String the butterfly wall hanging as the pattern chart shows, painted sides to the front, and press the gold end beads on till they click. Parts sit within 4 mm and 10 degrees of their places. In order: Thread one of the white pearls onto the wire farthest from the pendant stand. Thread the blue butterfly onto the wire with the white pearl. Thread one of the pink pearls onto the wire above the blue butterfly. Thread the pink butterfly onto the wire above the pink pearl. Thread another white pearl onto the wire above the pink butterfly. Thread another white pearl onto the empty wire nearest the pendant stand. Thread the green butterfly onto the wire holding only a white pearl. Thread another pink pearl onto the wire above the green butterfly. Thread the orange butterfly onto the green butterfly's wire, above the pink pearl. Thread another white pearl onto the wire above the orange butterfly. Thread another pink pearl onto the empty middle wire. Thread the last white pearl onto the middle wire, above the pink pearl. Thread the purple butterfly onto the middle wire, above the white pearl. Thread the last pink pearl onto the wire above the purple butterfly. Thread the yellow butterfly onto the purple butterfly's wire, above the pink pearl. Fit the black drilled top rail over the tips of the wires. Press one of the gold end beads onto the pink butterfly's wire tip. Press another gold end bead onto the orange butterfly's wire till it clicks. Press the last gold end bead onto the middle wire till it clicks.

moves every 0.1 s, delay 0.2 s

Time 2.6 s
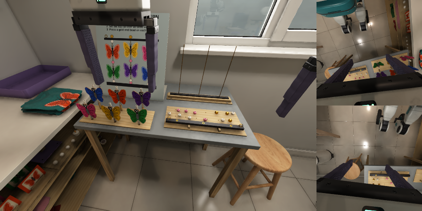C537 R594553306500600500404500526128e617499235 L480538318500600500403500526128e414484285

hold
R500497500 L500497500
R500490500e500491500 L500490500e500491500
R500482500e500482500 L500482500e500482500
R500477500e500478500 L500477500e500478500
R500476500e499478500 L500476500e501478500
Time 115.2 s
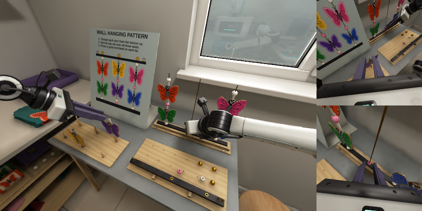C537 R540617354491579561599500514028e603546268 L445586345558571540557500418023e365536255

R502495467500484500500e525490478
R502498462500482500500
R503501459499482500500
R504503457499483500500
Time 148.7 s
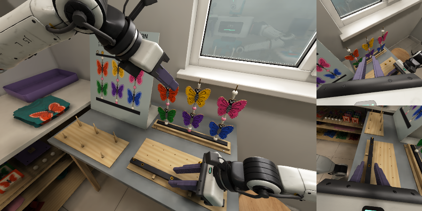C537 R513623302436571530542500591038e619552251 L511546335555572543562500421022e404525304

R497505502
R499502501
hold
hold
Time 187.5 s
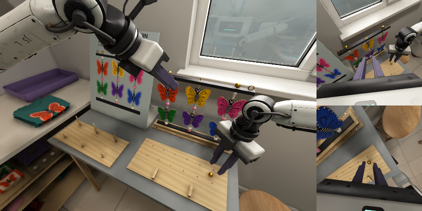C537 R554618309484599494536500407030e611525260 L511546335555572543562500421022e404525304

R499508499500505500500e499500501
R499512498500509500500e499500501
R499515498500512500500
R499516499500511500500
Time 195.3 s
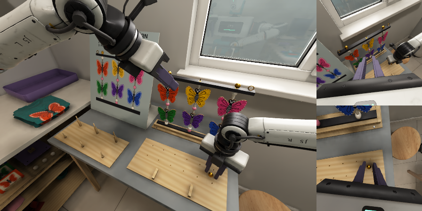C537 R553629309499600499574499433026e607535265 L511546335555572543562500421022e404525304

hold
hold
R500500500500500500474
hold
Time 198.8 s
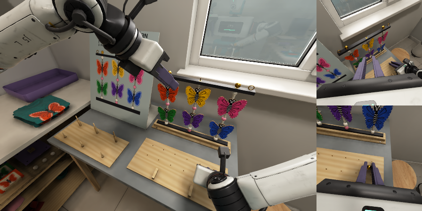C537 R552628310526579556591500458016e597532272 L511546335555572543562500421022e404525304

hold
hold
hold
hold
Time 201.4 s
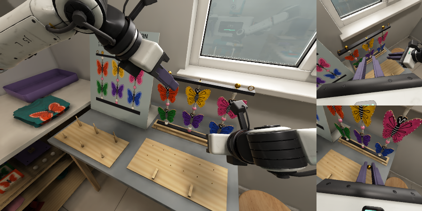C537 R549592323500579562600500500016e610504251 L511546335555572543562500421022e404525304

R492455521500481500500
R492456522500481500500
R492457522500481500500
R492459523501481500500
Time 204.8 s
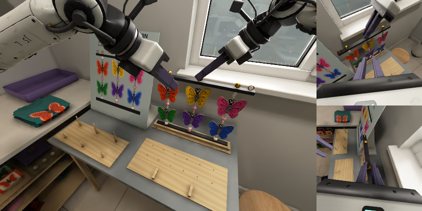C537 R538551361452578540564499577016e599513266 L511546335555572543562500421022e404525304

R500513500
R500515500
R501516500
R500501501499500500500
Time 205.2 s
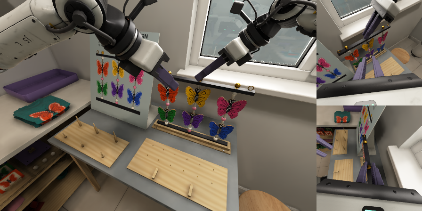C537 R538552361452577541564499577016e600513266 L511546336555572543562500421022e404525304

R500501501498500499500
hold
hold
R500501500
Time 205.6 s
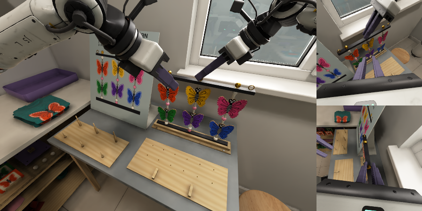C537 R538551361452578540564500577016e599513266 L511546335555572543562500421022e404525304

hold
R500501500500500500510
R500502500499499499507
hold
R500501500500500499500
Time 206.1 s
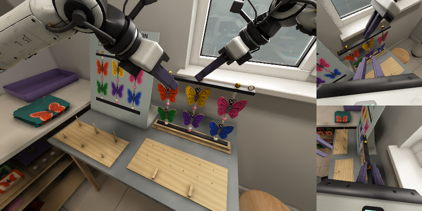C537 R538552361452578540564500577016e599513266 L511546335555572543562500421022e404525304

R500499500
R502497499
R504496497
R507491493
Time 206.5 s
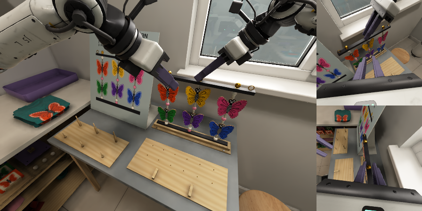C537 R538552361452578540564500577023e599513266 L511546335555572543562500421022e404525304

R510486489
R508482482
R504481475
R497482468
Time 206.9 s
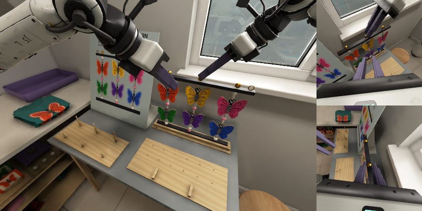C537 R541547357452578540564499577023e603510262 L511546335555572543562500421022e404525304

R489485463499500500500
R484488463
R482490465e508487482
R485493472
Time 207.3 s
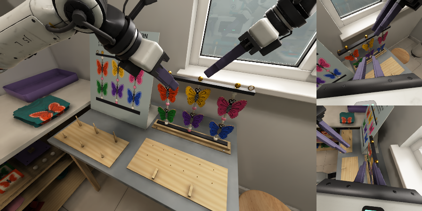C537 R539540342453578540564499577023e609506253 L511546335555572543562500421022e404525304

R490496481
R494498490
hold
R499500499500500500500
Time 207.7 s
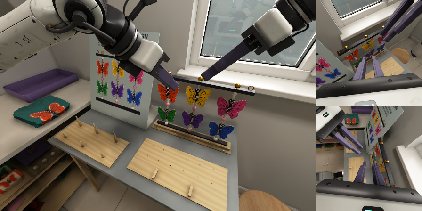C537 R533537332453579540564500577023e611502248 L511546335555572543562500421022e404525304

hold
hold
hold
hold
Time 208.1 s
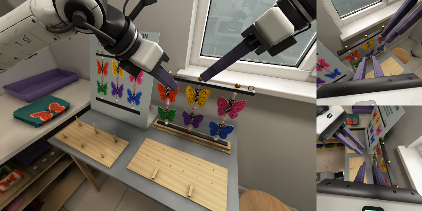C537 R533537331453579540564499577023e611502248 L511546335555572543562500421022e404525304

hold
hold
hold
hold
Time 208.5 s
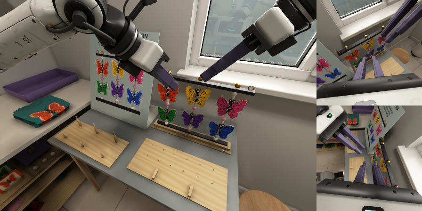C537 R533537331453579540564500577023e611502248 L511546335555572543562500421022e404525304

hold
hold
hold
hold
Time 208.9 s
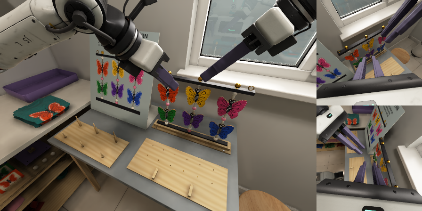C537 R533537331453579540564500577023e611502248 L511546335555572543562500421022e404525304

done
